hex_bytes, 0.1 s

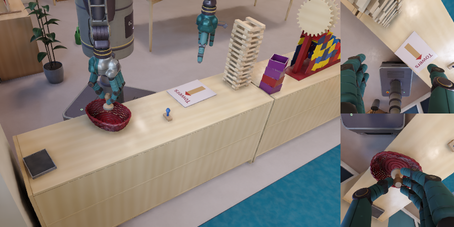R -277 898 1205, 0 100 0, 97 0 -23, 27, tips 0 -27 231, 37 22 234, 0 29 235, -37 22 234. L 251 834 1639, 0 100 0, -24 0 -97, 202, tips 0 120 232, 37 -117 234, 0 -117 234, -37 -117 234. Camera 1079, 3 64 77, 100 -5 0

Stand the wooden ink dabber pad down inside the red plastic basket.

8067F584D800800800F07800800800800800800800800800800800800800800800800800800000800800800800800800800800800800800800
